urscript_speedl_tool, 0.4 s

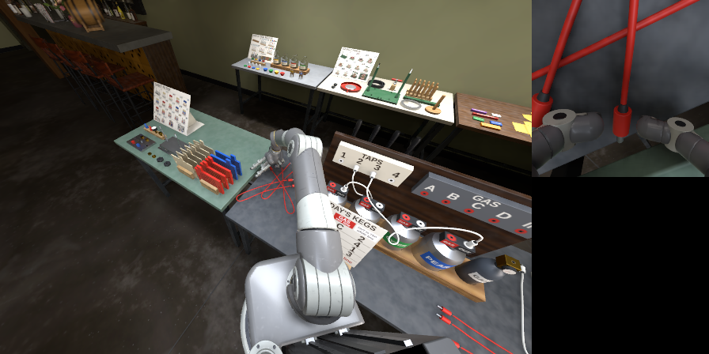R 38 891 815, -11 99 11, -91 -5 -42, 29, tips 0 -27 158, 30 125 157, 0 25 160, -30 132 149. Base. Camera 1669, 0 77 64, 100 0 0

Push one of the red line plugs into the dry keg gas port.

speedl(in_tool([0.000, 0.001, 0.012, 0.00, 0.00, 0.00]), a=5)
rq_move(225)
set_thumb([0.000, 0.015, -0.001])
set_index([0.000, 0.000, 0.000])
set_middle([0.000, -0.017, 0.000])
set_ring([0.000, -0.003, 0.006])
set_base([0.000, 0.000, 0.000])
